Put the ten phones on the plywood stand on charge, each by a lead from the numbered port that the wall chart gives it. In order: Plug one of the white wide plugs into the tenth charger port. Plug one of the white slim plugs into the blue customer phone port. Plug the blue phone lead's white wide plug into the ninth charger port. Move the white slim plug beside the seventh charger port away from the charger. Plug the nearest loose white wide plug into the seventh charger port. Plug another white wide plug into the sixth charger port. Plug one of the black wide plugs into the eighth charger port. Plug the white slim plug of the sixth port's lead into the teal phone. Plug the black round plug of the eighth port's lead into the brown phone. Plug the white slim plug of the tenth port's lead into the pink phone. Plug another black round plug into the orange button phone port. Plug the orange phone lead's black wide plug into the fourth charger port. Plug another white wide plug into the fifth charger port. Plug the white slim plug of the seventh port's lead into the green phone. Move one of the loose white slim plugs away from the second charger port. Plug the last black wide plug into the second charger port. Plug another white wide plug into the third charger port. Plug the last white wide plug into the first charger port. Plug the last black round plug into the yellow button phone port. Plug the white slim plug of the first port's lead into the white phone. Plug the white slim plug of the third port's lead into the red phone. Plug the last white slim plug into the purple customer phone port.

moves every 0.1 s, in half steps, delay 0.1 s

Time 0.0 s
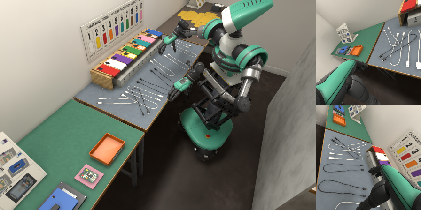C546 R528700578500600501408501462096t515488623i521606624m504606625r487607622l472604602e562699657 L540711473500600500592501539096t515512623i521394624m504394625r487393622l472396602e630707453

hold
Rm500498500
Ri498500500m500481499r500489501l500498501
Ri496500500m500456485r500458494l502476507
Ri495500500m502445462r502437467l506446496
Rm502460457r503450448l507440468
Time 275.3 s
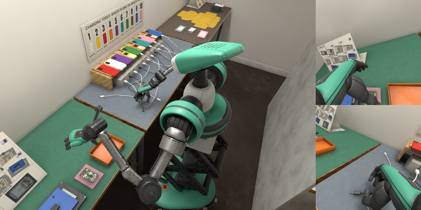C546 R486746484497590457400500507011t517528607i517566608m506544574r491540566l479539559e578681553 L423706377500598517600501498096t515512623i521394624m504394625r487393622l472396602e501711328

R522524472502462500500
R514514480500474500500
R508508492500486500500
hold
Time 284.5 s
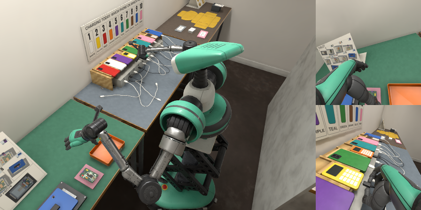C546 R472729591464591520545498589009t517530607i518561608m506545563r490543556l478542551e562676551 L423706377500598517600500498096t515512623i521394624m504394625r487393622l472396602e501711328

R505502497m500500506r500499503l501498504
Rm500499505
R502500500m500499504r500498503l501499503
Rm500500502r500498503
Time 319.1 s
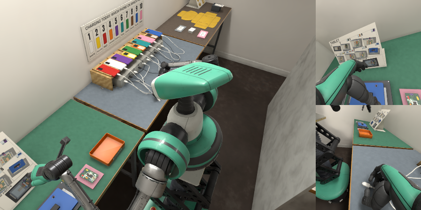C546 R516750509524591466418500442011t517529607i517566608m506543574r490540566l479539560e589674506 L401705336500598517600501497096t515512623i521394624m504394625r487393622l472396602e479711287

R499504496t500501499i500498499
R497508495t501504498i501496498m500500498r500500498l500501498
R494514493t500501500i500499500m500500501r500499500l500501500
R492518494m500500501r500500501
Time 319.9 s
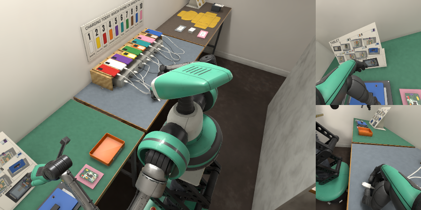C546 R514756507524591466418500443009t517530606i518565608m506543574r490540566l478540560e586675507 L401706336500598517600501497096t515512623i521394624m504394625r487393622l472396602e479711287

R500510500
R500506500
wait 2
R500502500t500505501i500496501
R502498500
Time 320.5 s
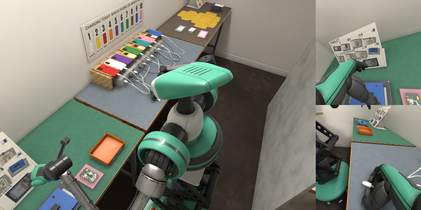C546 R514758507524591466418500443009t517529606i518564607m506543574r490540566l478540560e585675507 L401706336500598517600501497096t515512623i521394624m504394625r487393622l472396602e479711287

Rt500504500i501495500
Rt500502500i501494500
R500502500i501495500
R500504500t500500499i500497499
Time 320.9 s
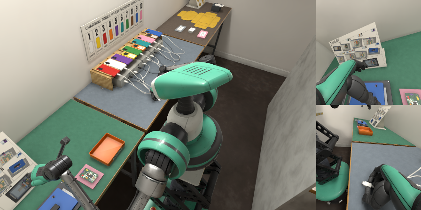C546 R514757507524591466418500443002t517534607i518560608m506543574r490540566l478540560e585675507 L401706336500598517600500497096t515512623i521394624m504394625r487393622l472396602e479711287

R500508500t501507495i501492494m500500497r500500497l501500498
R502510501t502514492i503487491
R502502501t502516491i503486491m500500497r500500497l501500497
R502496501t501517491i503484491m500500497r500500497
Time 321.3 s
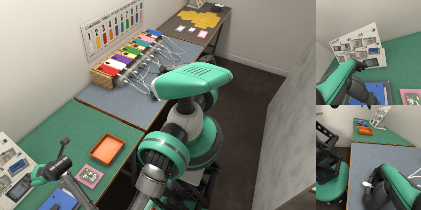C546 R514758507524591466418500443002t518534605i518558607m506543572r490540564l479540558e585675507 L401706335500598517600501497096t515512623i521394624m504394625r487393622l472396602e479711287

R500494502m500500497r500500497l500500498
Rt500513493i502487493m500500497r500500497l500500498
R500498500t501508496i501491495m500500497r500500497l500500498
Rt500507497i499492496m500500497l500501498
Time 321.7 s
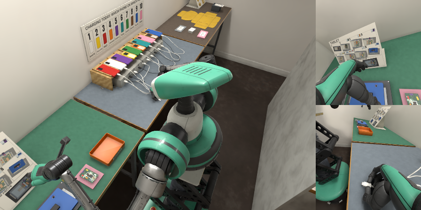C546 R514757508524591466418500443001t518535606i521558608m506543568r490540561l479540555e585675507 L401705336500598517600500497096t515512623i521394624m504394625r487393622l472396602e479711287

Rt501507497m500500497r500501497l500501498
Rm500500497l500501498
hold
Rm500501498r499501499l500501498
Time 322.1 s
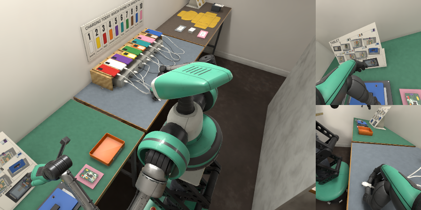C546 R514757508524591466418500443001t518534606i518558608m506544564r491541558l479541553e585675507 L401705336500598517600501497096t515512623i521394624m504394625r487393622l472396602e479711287

R500496500
R500492500
R500484500m500501500r500501499
R500472500
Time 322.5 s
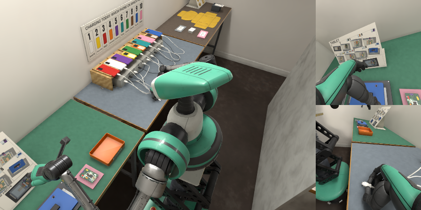C546 R514756508524591466418500443002t518534606i518558608m506545563r490542557l478542551e586675507 L401706336500598517600501497096t515512623i521394624m504394625r487393622l472396602e479711287

R503462503
R505460513500496500500
R511466526498488500500
R520476549498478499500
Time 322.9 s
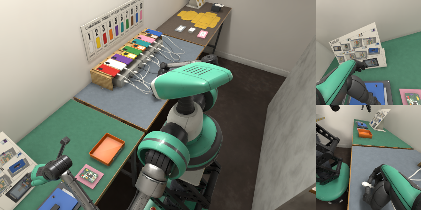C546 R515749509524591466419500442002t518534606i518558608m506545563r490542556l478542551e588674506 L401705336500598517600501497096t515512623i521394624m504394625r487393622l472396602e479711287

R526486570500470498500t501508496i502491494r500501500
R531494585500462500500t501510495i502489493
R537500592500458500500t501512494i503488492
R537506590501460498500t501514493i503486491
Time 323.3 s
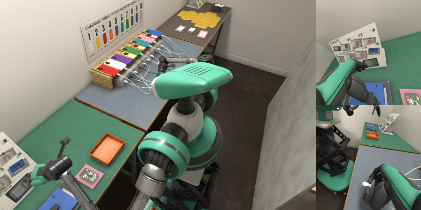C546 R521746523531591471433499426002t518534606i518558608m506545563r490543556l478542551e580675509 L401705336500598517600501497096t515512623i521394624m504394625r487393622l472396602e479711287

R532512579501464498500t501516491i503485489e420514512
R523522560501472498500t502517491i502484489
R515530542501480498500
R509538520501488498500
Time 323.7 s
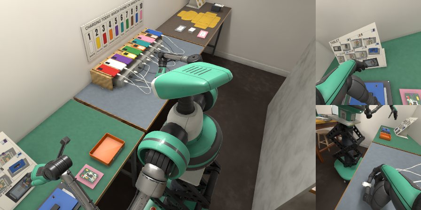C546 R528748540537591480453499412002t518534606i519558608m506545563r490543556l478542551e565678511 L401705336500598517600501497096t515512623i521394624m504394625r487393622l472396602e479711287

R504538507
R502530501t502514492i503486490
R500520500t501509495i501490493m500500499r500500499
R500510500t501507497i502492495
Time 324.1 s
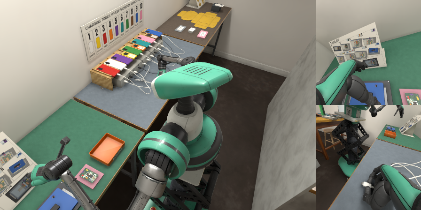C546 R529756542539590482457500410002t518534606i518558608m506545563r490543556l478542551e558683511 L401706336500598517600501497096t515512623i521394624m504394625r487393622l472396602e479711287

R500506500
hold
Rm500500501
hold
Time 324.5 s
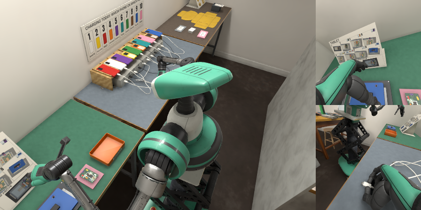C546 R529757542539590482457500409002t518534606i519558608m506545562r490543555l478542550e557684511 L401706336500598517600501497096t515512623i521394624m504394625r487393622l472396602e479711287

hold
Rt500505498i500495497
Rt500501499i500499499
Rt500499500i500501500
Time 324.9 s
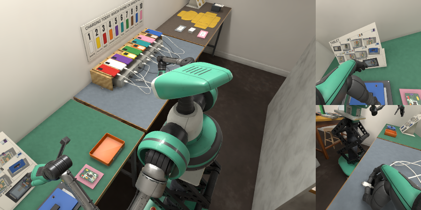C546 R529757542539590482457500409002t518534606i518558608m506545563r490543555l478542550e557684511 L401706336500598517600501497096t515512623i521394624m504394625r487393622l472396602e479711287

Rt500498500i500501500
Rt500497500i500502500
Rt500497500i500503500
Rt500496500i500506500m500499502r500499502l500499501
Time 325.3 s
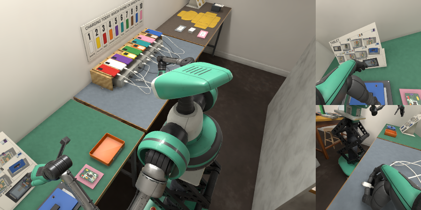C546 R529757542539590482457500409006t518531606i518560608m506545563r490543555l478542550e557684511 L401706336500598517600501497096t515512623i521394624m504394625r487393622l472396602e479711287

Rt500498500m500498506r500498506l501498505
Ri499502499m500498507r500499504l500499504
Rm500499507r500497504l501498504
Rm500500505r500499505l500499504
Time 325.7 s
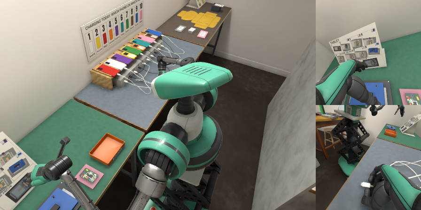C546 R529757542539590482457500409010t518529606i518565608m506543569r490541560l478540555e557684511 L401706336500598517600501497096t515512623i521394624m504394625r487393622l472396602e479711287

R502500500m500501504l501499504
R502502501r500501503
R502504501500498500500r500500502
R502504501l500500501
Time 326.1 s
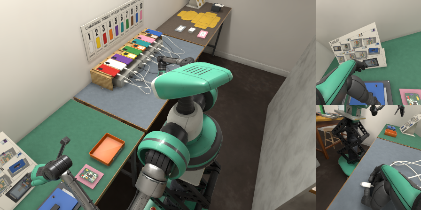C546 R529758543539591482458500409010t518529606i518565607m506544574r490540565l479539559e557684511 L401705336500598517600501497096t515512623i521394624m504394625r487393622l472396602e479711287

R502506501t499501500i500500501
hold
hold
R504502501500480500500t499504500i500497501
